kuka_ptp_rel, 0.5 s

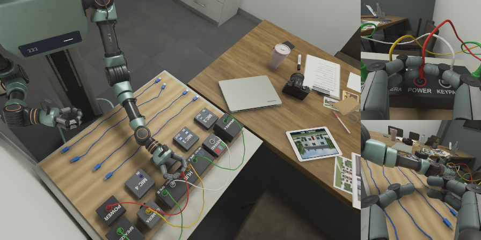R joints -17 -4 129 69 -75 6, 402 -16 186, 39 90 -16, 88 -33 33, 18, tips 0 -18 130, 12 17 130, -12 17 130. L joints 29 -7 53 80 21 9, 780 242 84, 95 29 -11, 30 -95 4, 3, tips 0 13 129, 12 -6 131, -12 -9 131. Torso joints 651. Base. Camera 1011 7 1006, -42 33 -84, 51 85 8

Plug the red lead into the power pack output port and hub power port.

R: PTP_REL {A1 0.20, A2 0.02, A3 -0.22, A4 -0.02, A5 0.01, A6 0.07}
R: GRIP(17.9)
L: PTP_REL {A1 0.67, A2 0.10, A3 -2.38, A4 -4.02, A5 0.36, A6 4.45}
L: GRIP(0.0)
L: SET_thumb({thumb_x 0.0, thumb_y -5.1, thumb_z -5.0})
L: SET_index({index_x 0.0, index_y 3.9, index_z -4.2})
L: SET_middle({middle_x 0.0, middle_y 5.3, middle_z -3.3})
